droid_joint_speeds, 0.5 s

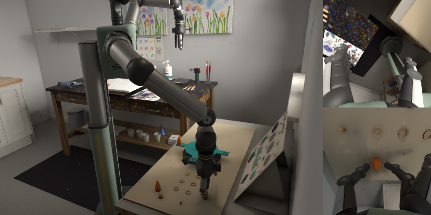R joints 67 71 -105 66 -52 8 21, 424 -627 847, 1 2 -100, 38 93 2, 33, tips 0 -27 145, 23 103 129, 0 25 146, -23 103 129. L joints -8 134 17 114 -74 42 -140, 426 387 1311, 0 0 -100, 0 -100 0, 126, tips 0 76 145, 23 -74 147, 0 -74 147, -23 -74 147. Torso joints 878. Base. Camera 267 -1434 1491, 0 94 -33, 100 -2 -5

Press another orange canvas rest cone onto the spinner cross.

[-0.05, -0.04, 0.00, -0.06, 0.05, 0.02, 0.00, 0.83, 0.000, 0.013, 0.000, 0.000, 0.000, 0.000, 0.000, -0.013, 0.000, 0.000, 0.000, 0.000, 0.00, 0.00, 0.00, 0.00, 0.00, 0.00, 0.00, 0.00, 0.000, 0.000, 0.000, 0.000, 0.000, 0.000, 0.000, 0.000, 0.000, 0.000, 0.000, 0.000, 0.000, 0.000, 0.000, 0.000]
